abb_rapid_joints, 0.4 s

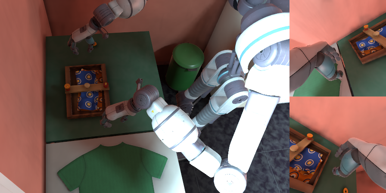R joints 32 45 -38 107 25 -67 44, 658 -265 122, 1 1 -100, 100 -3 0, 44, tips 21 26 154, 34 90 155, 9 90 155. L joints 25 43 -42 125 13 -83 58, 533 169 135, -1 0 -100, -100 -9 1, 43, tips 21 -27 153, 34 -90 154, 9 -90 154. Torso joints 561. Base. Camera 619 727 1349, -17 -48 -86, -98 16 11
T_ROB_R: MoveAbsJ [32.2,45.5,-37.9,106.5,25.4,-67.1,43.7], vmax, fine, tool0;
T_ROB_R: g_MoveTo 43.7;
T_ROB_R: Set_thumb [21.0,25.9,153.5];
T_ROB_R: Set_index [33.9,89.9,154.9];
T_ROB_R: Set_middle [8.6,90.1,154.9];
T_ROB_L: MoveAbsJ [25.2,42.9,-42.0,124.7,12.7,-82.7,57.8], vmax, fine, tool0;
T_ROB_L: g_MoveTo 42.8;
T_ROB_L: Set_thumb [21.1,-26.5,153.3];
T_ROB_L: Set_index [33.8,-89.6,154.3];
T_ROB_L: Set_middle [8.7,-89.9,154.1];
Set_torso [560.7];
Set_base [0.0,0.0,0.0];

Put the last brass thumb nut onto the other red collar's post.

T_ROB_R: MoveAbsJ [24.6,55.4,-33.2,109.7,29.3,-61.2,45.1], vmax, fine, tool0;
T_ROB_R: Set_thumb [20.9,25.5,153.5];
T_ROB_R: Set_index [34.0,90.3,154.9];
T_ROB_R: Set_middle [8.6,90.3,154.9];
T_ROB_L: MoveAbsJ [25.3,42.8,-42.1,124.6,12.6,-82.8,57.7], vmax, fine, tool0;
T_ROB_L: g_MoveTo 43.4;
T_ROB_L: Set_thumb [21.1,-26.3,153.3];
T_ROB_L: Set_middle [8.6,-89.9,154.0];
Set_base [-0.2,-0.1,0.0];
